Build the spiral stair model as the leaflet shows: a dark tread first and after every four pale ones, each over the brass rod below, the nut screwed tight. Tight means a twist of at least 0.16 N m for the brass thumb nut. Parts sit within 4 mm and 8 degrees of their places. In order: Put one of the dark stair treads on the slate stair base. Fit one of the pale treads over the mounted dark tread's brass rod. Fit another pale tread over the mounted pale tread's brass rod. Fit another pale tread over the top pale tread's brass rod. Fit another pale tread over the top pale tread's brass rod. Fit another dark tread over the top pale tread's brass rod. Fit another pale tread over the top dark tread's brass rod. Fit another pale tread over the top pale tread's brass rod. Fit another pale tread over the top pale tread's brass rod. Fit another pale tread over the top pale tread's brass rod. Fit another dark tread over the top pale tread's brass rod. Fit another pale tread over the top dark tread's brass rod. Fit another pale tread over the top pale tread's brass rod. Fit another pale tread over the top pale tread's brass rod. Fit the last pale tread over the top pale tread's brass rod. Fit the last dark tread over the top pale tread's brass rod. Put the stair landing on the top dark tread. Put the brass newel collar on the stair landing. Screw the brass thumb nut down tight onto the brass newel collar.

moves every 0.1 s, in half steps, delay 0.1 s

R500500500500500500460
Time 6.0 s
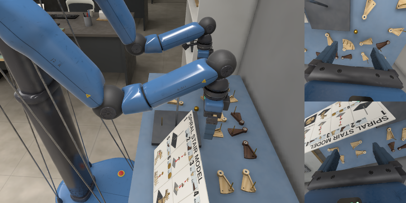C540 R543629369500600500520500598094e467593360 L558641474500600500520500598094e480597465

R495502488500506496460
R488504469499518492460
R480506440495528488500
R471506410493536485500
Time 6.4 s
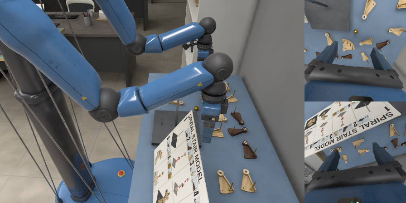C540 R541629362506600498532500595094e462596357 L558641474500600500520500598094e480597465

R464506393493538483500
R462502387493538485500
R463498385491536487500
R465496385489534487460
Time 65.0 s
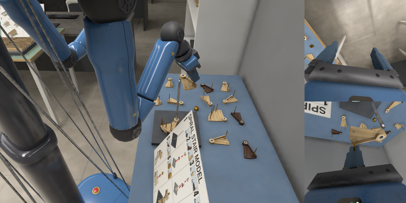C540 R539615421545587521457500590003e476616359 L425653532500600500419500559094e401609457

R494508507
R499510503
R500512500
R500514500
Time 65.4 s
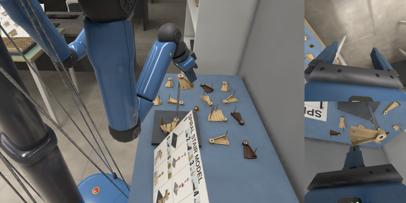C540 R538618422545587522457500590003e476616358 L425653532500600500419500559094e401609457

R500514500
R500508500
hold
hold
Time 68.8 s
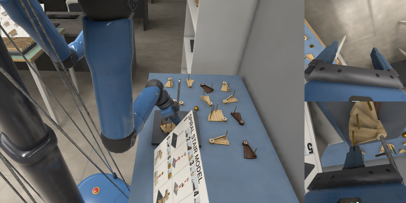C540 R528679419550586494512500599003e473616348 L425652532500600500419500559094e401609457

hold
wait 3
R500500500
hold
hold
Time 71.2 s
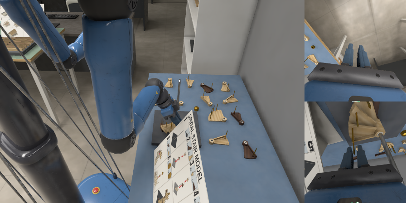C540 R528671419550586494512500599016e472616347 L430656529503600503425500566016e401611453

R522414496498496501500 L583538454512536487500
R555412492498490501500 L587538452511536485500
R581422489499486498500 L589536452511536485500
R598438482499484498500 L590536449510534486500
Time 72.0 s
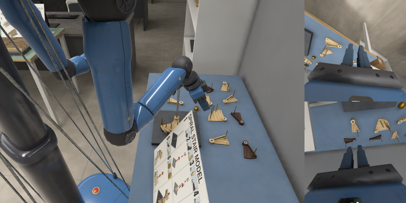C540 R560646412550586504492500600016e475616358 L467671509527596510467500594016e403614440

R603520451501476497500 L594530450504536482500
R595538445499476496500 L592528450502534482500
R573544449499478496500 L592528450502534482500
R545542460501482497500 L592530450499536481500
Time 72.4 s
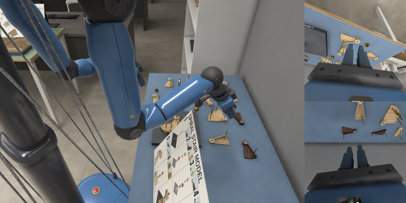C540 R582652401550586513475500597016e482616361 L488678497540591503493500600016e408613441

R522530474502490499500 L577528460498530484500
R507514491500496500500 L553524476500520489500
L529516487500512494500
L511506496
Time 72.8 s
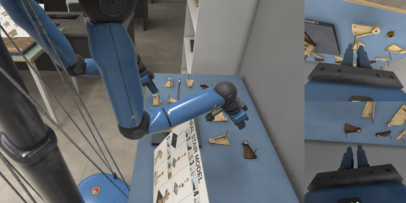C540 R587657396549585517468500595016e483616361 L503684489549587493514500599016e415610444

R497500499
hold
hold
L504508499
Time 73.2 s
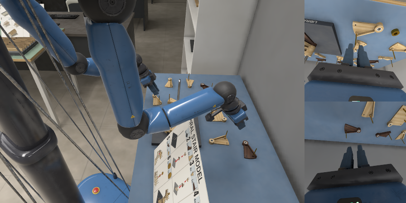C540 R587657396550585517468500595016e482616361 L503684489549587493514500599016e416610445

L510520498
L518536497500502500500
L525548499
L521544499
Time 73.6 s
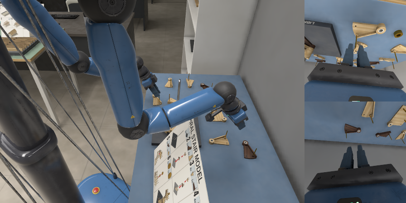C540 R587657396550585517468500595016e482616361 L507690489549587492515500599016e422606449

L512528498
L506514498
hold
hold
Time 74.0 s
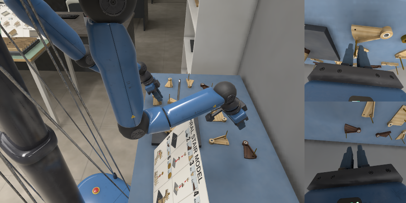C540 R587657396549585517468500595016e482616361 L509696489549587493515500599016e426604451

hold
L500500500500500500484
hold
hold
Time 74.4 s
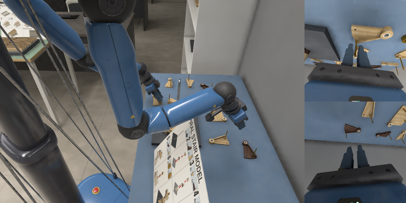C540 R587657396549585517468500595016e482616361 L509696489549587493515500599016e426604451

hold
hold
hold
hold
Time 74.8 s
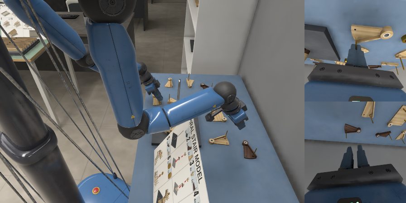C540 R587657396550585517468500595016e482616361 L509696489549587493515500599003e426604451

L498484501
L500460500
L508432493
L518406480
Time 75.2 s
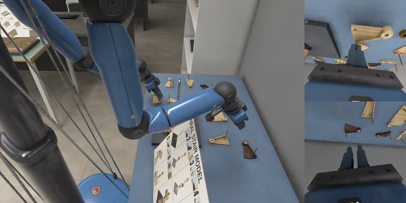C540 R587657396549585517468500595016e482616361 L510687488549587493515500599003e422607447

L532396467500502500500
L544402453
L552408446
L557412442499502498500
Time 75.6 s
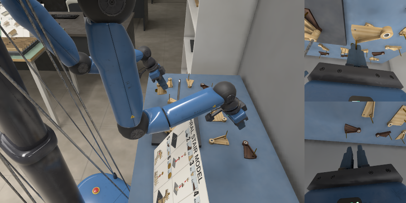C540 R587657396550585517468500595016e482616361 L519666479549587493515500599003e421608442

L558414438
L555416437500502500500
L555416435
L551416432498504501500
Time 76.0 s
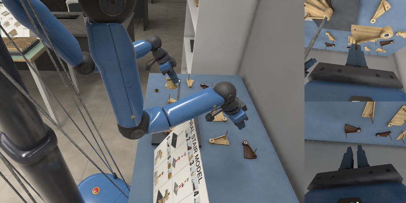C540 R587657396550585517468500595016e482616361 L531647465549587492516499599003e429606439

L549416430
L546416429
L540418425500502500500
L534418421
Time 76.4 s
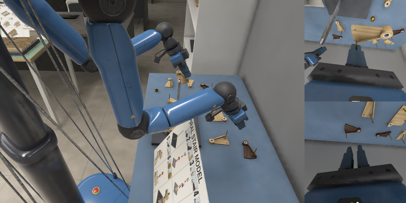C540 R587657396550585517468500595016e482616361 L541628449549587491518500598003e439601435

L521424413500502500500
L505434406
L488458417500502500500
L476486436
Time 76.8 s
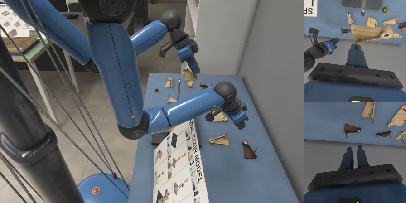C540 R587657396549585517468500595016e482616361 L543614429549587491519499598003e443599428

L480502465
L491502488
hold
hold
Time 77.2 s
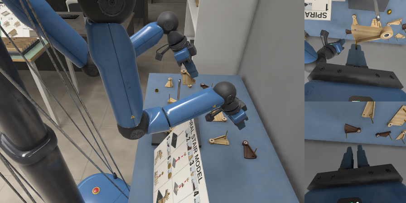C540 R586657396550585517468500595016e482616361 L540614425549587490520500598003e441600426

L499500498
L491500488
L482500479
L482502479
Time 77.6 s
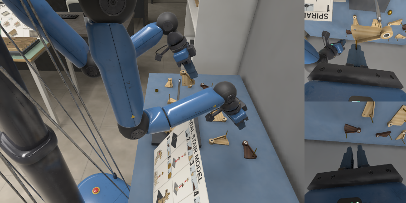C540 R587657396549585517468500595016e482616361 L539615422549587490520500598003e439602425

L483508483
L489510487
L495510493
L497512497
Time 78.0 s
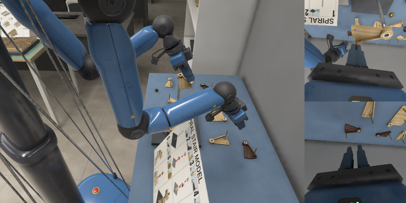C540 R587657396550585517468500595016e482616361 L536617420549587490520500598003e437603424

L497514499
L500514500
L500512500
hold
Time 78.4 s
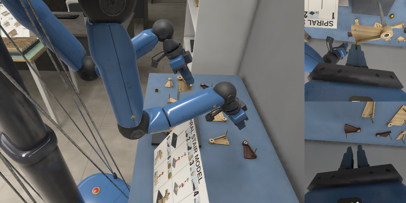C540 R587657396550585517468500595016e482616361 L536620419549587490520500598003e435604424

L500502500
hold
hold
L498518501
L498542501
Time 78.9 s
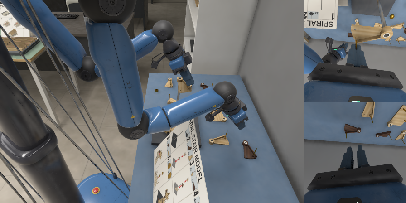C540 R587657396549585517468500595016e482616361 L536620419549587490520500598003e435604424

L498578501
L500608500
L500620500499500498500
L498618501
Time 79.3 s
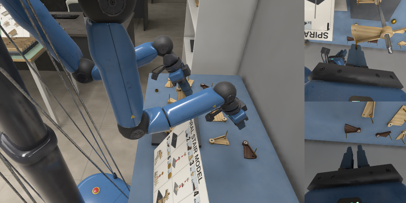C540 R587657396550585517468500595016e482616361 L536640419548587490520500598003e429608424

L498598501
L498568501
L498536501
hold
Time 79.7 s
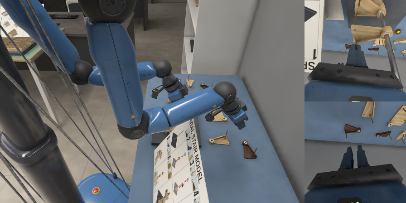C540 R587657396549585517468500595016e482616361 L536659420549586490520500598003e427608424

hold
hold
hold
L500506500500502500500
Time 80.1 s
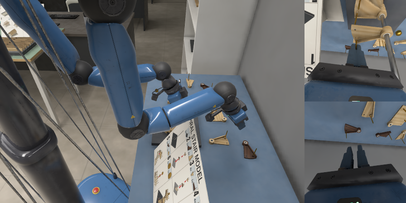C540 R587657396549585517468500595016e482616361 L536660420549586490520500598003e427608424

L497514499
L497516499500502500500
L500520500
L500530500
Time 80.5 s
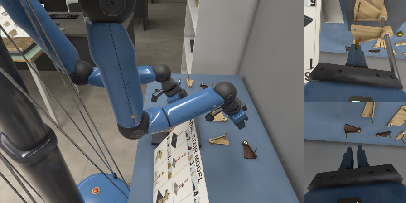C540 R587657396550585517468500595016e482616361 L536664419549586489521500598003e427608424

L500538500
L497542499502502499500
L497540499
L498530501500502500500
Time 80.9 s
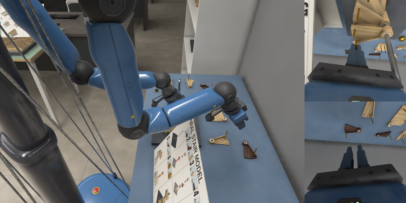C540 R587657396549585517468500595016e482616361 L535673419549586489522500597003e428608424

L500516500
L500506500
hold
hold
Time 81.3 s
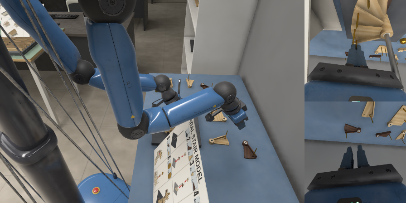C540 R587657396550585517468500595016e482616361 L535675419549587489523500597003e428608424

L498500501500500500513
hold
hold
L500500500
hold
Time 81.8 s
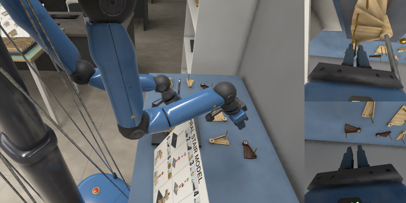C540 R587657396549585517468500595016e482616361 L535675419549587489523500597016e428608424

hold
R507508497500506500500 L500488500
R519526493500514500500 L500468500
R534548489498528501500 L500450500
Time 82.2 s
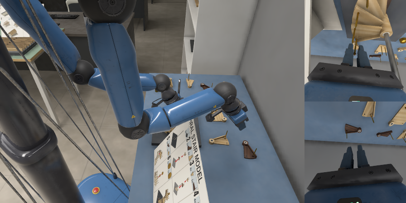C540 R589660396550585514473500596016e484616362 L535672419549587489523500597016e427608424

R553568487499542503500 L500436500
R563578487501548502500 L474438504498496501500
R569578491501552502500 L431454511498492501500
R561566496501544502500 L402470518501486502500
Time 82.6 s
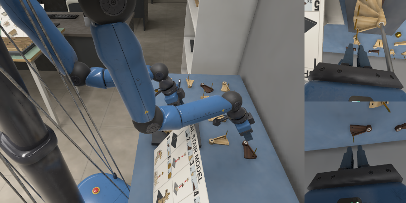C540 R602677393550586496508500600016e498613367 L528659420549586490520500598016e419611424

R545548500500528500500 L391478524500480506500
R528530500500514500500 L389484529500474511500
L391490534502472516500
L394492542501470519500
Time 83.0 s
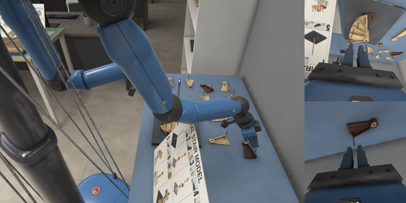C540 R609684393549587489522500598016e509609372 L504655427544590499502500600016e400616423

L399494549501468519500
R500500500 L401496556500468517500
L406496563500466513500
L413498569501466504500
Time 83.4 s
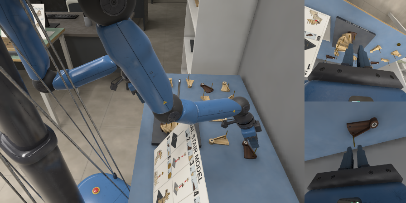C540 R609684393549587489521500598016e509610372 L483653439532594508477499597016e387616422

L419500575502464495500
L429502584507464489500
L440502591509464484500
L451504597510464481500
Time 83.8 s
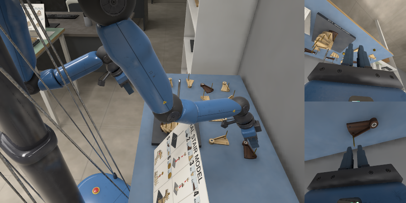C540 R609684393549587489521500598016e509610372 L467653457536591520452499588016e373615416

L461508602511466483500
L472512607510470486500
L483514613507474491500
L493514601503482497500
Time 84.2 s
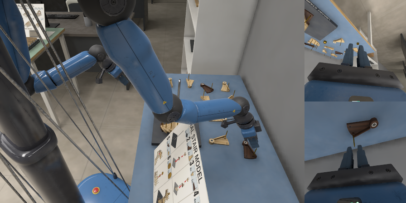C540 R609684393549587490521500598016e509610372 L461655480539585534434501575016e375615412

L500510575502492499500
L502506546
L503502518
hold
